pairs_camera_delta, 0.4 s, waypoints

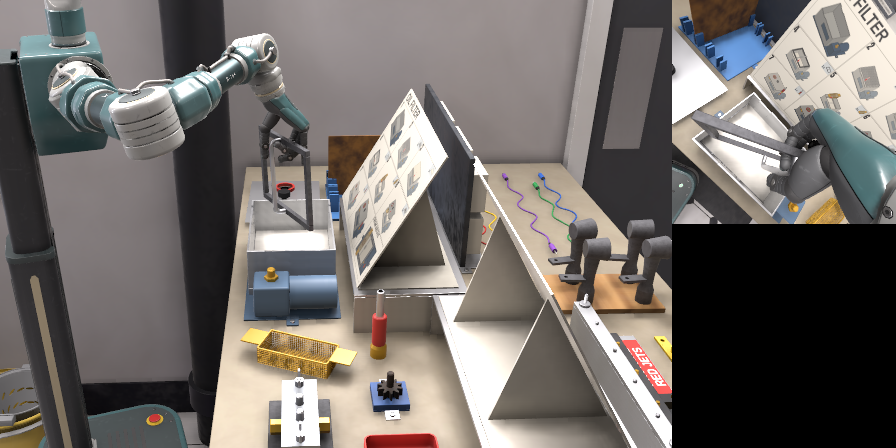R -117 -141 1545, -28 89 37, 92 13 38, 8, tips 15 18 124, 19 32 97, 4 50 122, -11 30 88, -27 89 109. Base. Camera 810, 1 -90 -44

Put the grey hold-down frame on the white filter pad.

position x=-2 y=+53 z=+21 rotation rx=+3.5 ry=-4.4 rz=-0.2 grip=-1 thumb thumb_x=+0 thumb_y=+0 thumb_z=+0 index index_x=+0 index_y=-2 index_z=-2 middle middle_x=+0 middle_y=+0 middle_z=+0 ring ring_x=+0 ring_y=-1 ring_z=-1 little little_x=+0 little_y=+0 little_z=+0 | base forward=+0 left=+0 turn_left=+0.0
